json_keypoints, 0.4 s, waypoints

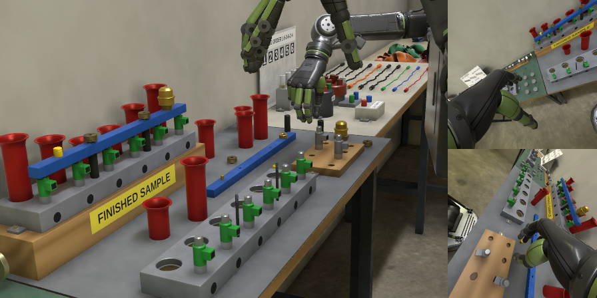R 347 -358 133, -2 1 -100, 40 92 0, 33, tips 15 22 125, 24 71 126, 6 70 125, -10 40 66, -21 39 60. L 280 382 396, 0 0 -100, -100 0 0, 96, tips 15 12 123, 21 -106 124, 4 -106 125, -13 -107 122, -28 -104 102. Base. Camera 197 1100 519, 24 -92 -30, -97 -24 -4
{"right": {"points": [349.4, -359.7, 253.2, 336.6, -382.6, 133.1, 357.7, -333.7, 133.3], "thumb": [14.9, 22.4, 124.5], "index": [23.5, 71.4, 125.7], "middle": [6.1, 70.1, 125.4], "ring": [-9.7, 40.5, 66.2], "little": [-21.1, 38.6, 59.9]}, "left": {"points": [280.6, 381.8, 516.3, 222.4, 381.6, 396.4, 338.4, 381.6, 396.3], "thumb": [15.1, 12.0, 123.1], "index": [21.1, -105.7, 124.2], "middle": [4.0, -106.2, 125.3], "ring": [-12.5, -106.9, 121.5], "little": [-28.1, -104.4, 102.2]}, "base": [0.0, 0.0, 0.000]}

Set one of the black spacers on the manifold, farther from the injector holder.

{"right": {"points": [347.3, -478.1, 244.5, 338.3, -497.3, 124.5, 353.4, -457.4, 124.5], "thumb": [15.1, 30.3, 122.8], "index": [23.5, 65.4, 123.9], "middle": [6.1, 65.8, 123.7], "ring": [-9.7, 40.5, 64.7], "little": [-21.3, 38.9, 58.0]}, "left": {"points": [280.6, 381.4, 516.4, 222.4, 381.3, 396.5, 338.4, 381.4, 396.3]}, "base": [0.0, 0.2, 0.000]}
